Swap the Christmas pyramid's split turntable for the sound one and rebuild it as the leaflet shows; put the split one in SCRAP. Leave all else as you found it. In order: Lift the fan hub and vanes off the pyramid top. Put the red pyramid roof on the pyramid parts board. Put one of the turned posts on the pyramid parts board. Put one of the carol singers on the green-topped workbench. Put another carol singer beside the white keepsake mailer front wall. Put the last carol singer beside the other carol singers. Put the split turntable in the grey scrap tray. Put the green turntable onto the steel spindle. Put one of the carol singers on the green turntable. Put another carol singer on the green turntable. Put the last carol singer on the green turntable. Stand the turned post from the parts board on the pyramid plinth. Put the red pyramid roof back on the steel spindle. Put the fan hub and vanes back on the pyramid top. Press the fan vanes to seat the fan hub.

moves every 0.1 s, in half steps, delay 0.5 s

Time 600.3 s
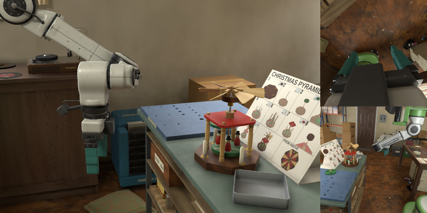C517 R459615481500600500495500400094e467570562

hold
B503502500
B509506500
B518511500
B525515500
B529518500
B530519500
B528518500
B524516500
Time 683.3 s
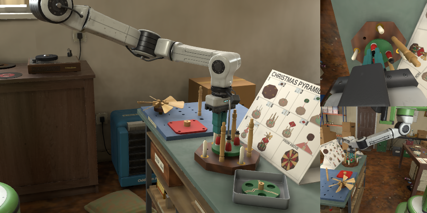C517 R550623561499600501585500553010e486555611

hold
hold
R498490502
R499478508500502500500
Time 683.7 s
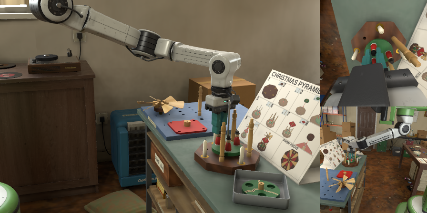C517 R550623560499600501585500553025e486555611

R499462528500508500500e496476524
R496450559500516500500e484468546
R493448589500522500504e472468561
R492454605500526500500e462472566
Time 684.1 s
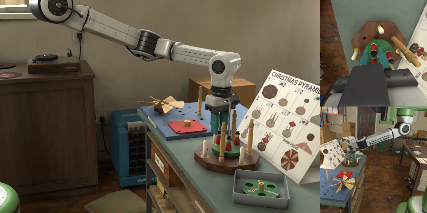C517 R550623561499600501585500553026e486555611

R491462615500528500500e460474564
R492468619500530502500e456474561
R492472621500530502500e457474554
R492476621500530500500e459478548
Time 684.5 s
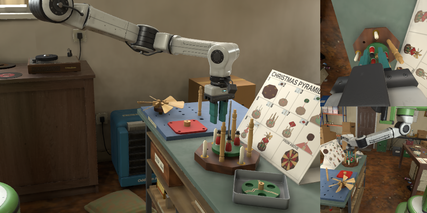C517 R549613572500600501590500544026e483549620

R492480623500530500500e456480545
R490484622500530500500e462482538
R490486622500532500500e467482531
R492486623500532500500e472484525
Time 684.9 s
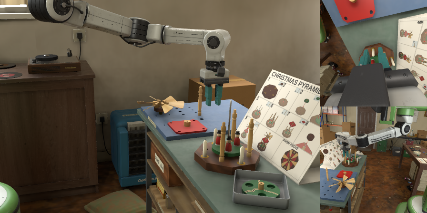C517 R547606597500600501597500524026e474544633

R492490623500532500500e478482520
R492494623500530500500e485480516
R492496619502530500500
R491502611500528500500
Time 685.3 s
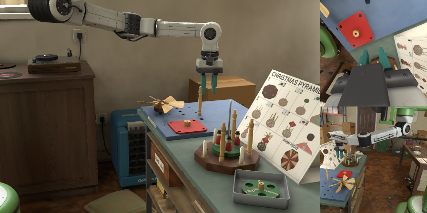C517 R546603623500600500600500502030e465540641

R493508589500524500500
R496514557502516500500
R499512528502508500500
R501506510
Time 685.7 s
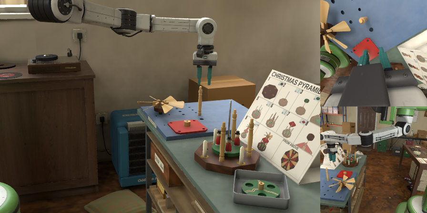C517 R544601649500600500598500479030e462536645

hold
R500500498
hold
R500506500
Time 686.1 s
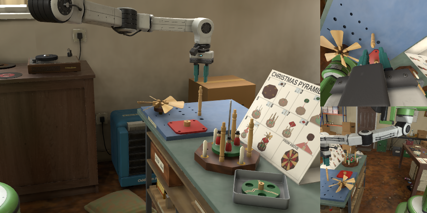C517 R543604663500600500594500467030e463536644

R500518500
R502532498
R502546498
R500548498
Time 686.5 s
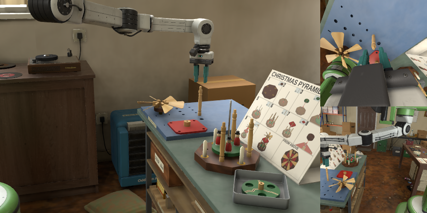C517 R543604663500600500594500467030e464536644

R498540500
R500524500500500500470
R500510500
R500502500
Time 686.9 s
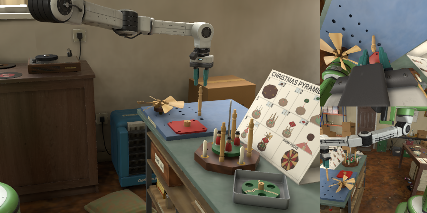C517 R543610663500600500595500467030e465540642

hold
hold
hold
hold
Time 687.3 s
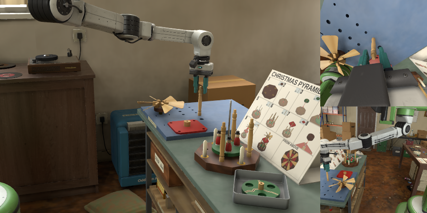C517 R543616663500600500595500467030e466543640

hold
R500490498
R500474498
R499448486500504500500e484472518
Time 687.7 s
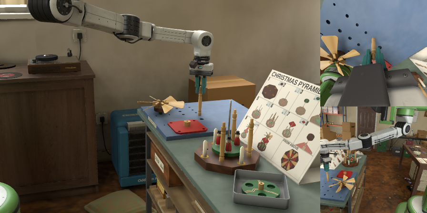C517 R543616663500600500594500467014e466543640

R498420464500510500500e478458526
R498410436500516500500
R497422408500522500500
R497442386498528500500
R496460376498532502500e504488500
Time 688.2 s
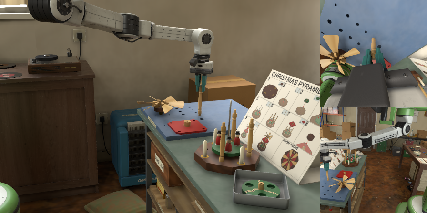C517 R543611662500600500594500466014e464540642

R497476370498534502500e513492493
R497488366500534500500e523500486
R497498366500532500500e528508479
R497504368498532500500e537510472
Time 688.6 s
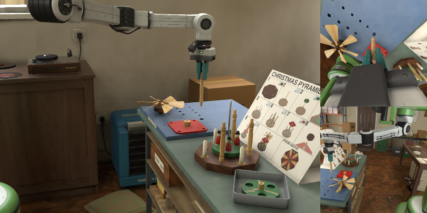C517 R543595644501600501588500452014e460534646

R495510368498534502500e539512468
R495516368498534500500e548514459
R497522370500532500500e548514455
R498528374500532500500e549520449
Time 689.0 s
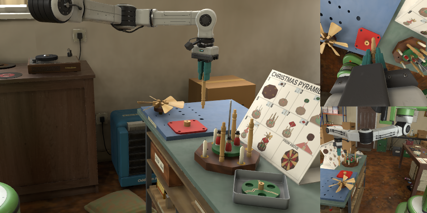C517 R542592617501600501574500432014e464533644

R496534378500532500500e549520445
R497540386500528500500e546524441
R497540410498522500500e535522450
R498536444498514500500
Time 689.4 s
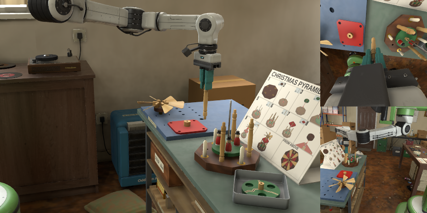C517 R541595589500600500555500417014e474536636

R499524474
R499512490500502498500
hold
hold
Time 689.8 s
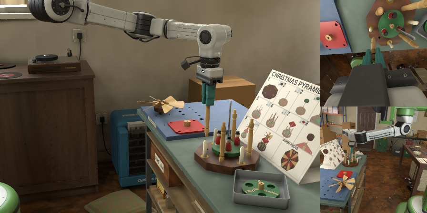C517 R540603565500600500537500407014e483540624

hold
R500506502500500502500
R500516502
R500524500
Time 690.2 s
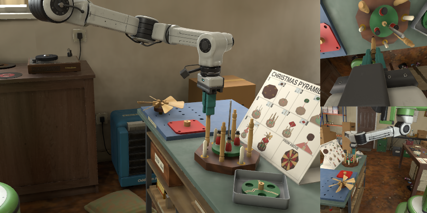C517 R540607562500600500534500406014e484542622

R500524500
R500522500
R500520500
R500512500
hold
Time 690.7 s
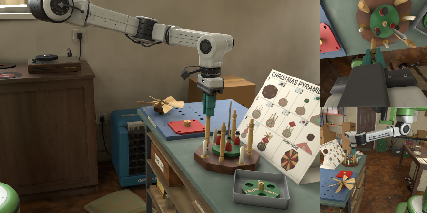C517 R540609562499600500534500406014e484544621

hold
R500504500498500500516
hold
hold
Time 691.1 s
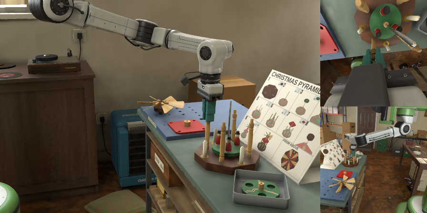C517 R540613562499600500534500406014e483546621

hold
hold
hold
hold
hold
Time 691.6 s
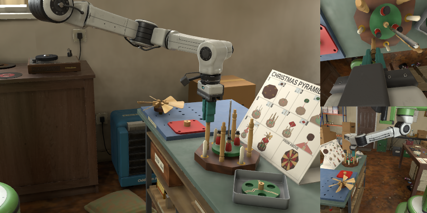C517 R540613562499600499534500406014e483546621

R500490500
R500478500
R498456502e505474508
R497434508e504458516
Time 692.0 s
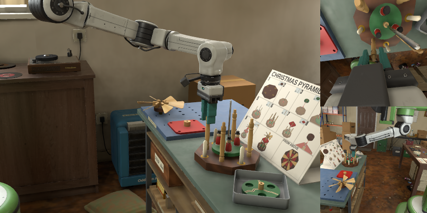C517 R540614562499600499534499406030e483547621

R495430527502496500500
R487448556502490500500
R482478582500486500514
R478506601500484500500
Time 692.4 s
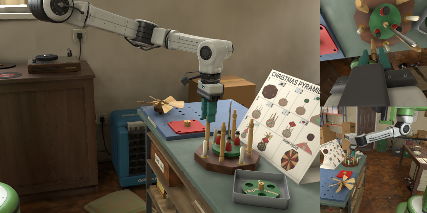C517 R540611562499600499534499406030e483544622

R474528607500482500500e433512559
R474540607500482500500e433514553
R476550603500482500500e436522543
R478558601500484500500e439528534
